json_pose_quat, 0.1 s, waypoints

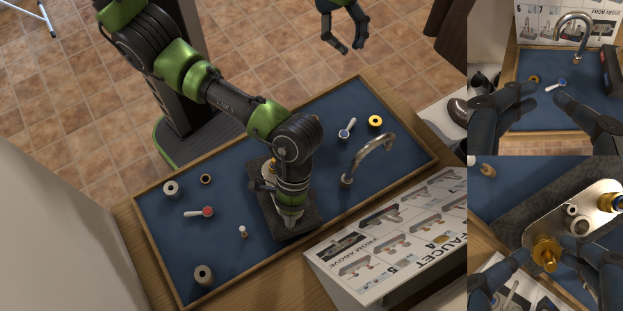R 655 -132 104, -9 10 -99, -68 72 14, 34, tips 0 -26 145, 12 25 147, -12 25 147. L 491 204 210, 74 -21 -64, -27 -96 0, 17, tips 0 18 145, 12 -17 147, -12 -16 147. Base. Camera 833 -324 914, -40 19 -90, 63 76 -12
{"right": {"position": [0.655, -0.132, 0.104], "rotation": [0.026, 0.369, -0.927, -0.063], "gripper": 0.034, "thumb": [0.000, -0.026, 0.145], "index": [0.012, 0.025, 0.147], "middle": [-0.012, 0.025, 0.147]}, "left": {"position": [0.491, 0.204, 0.210], "rotation": [0.058, 0.897, -0.122, 0.421], "gripper": 0.017, "thumb": [0.000, 0.018, 0.145], "index": [0.012, -0.017, 0.147], "middle": [-0.012, -0.016, 0.147]}, "base": [0.000, 0.000, 0.000]}

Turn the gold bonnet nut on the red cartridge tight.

{"right": {"position": [0.654, -0.132, 0.104], "rotation": [0.025, 0.367, -0.927, -0.065], "gripper": 0.028, "thumb": [0.000, -0.022, 0.145], "index": [0.012, 0.019, 0.146], "middle": [-0.012, 0.020, 0.146]}, "left": {"gripper": 0.016, "thumb": [0.000, 0.016, 0.145], "index": [0.012, -0.016, 0.147]}}
